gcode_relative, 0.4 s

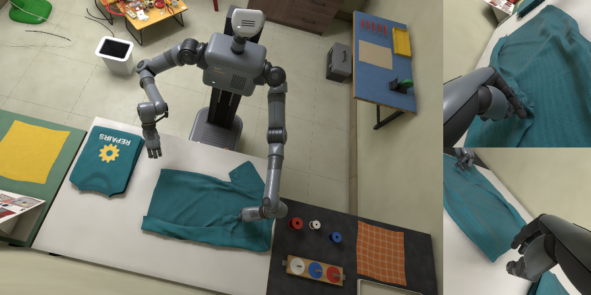R 545 -248 146, 16 8 -98, 88 43 18, 23, tips 16 27 124, 25 67 125, 6 67 125, -14 67 121. L 714 262 30, 4 -7 -100, -40 91 -8, 0, tips 11 -58 115, 22 -30 115, 6 -49 69, -14 -43 56. Base. Camera 941 26 1324, -40 2 -92, -24 96 13

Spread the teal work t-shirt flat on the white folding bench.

T2 G91 G1 X-6.8 Y-2.3 Z13.4
T2 M100 (index) -0.1 -0.7 1.1
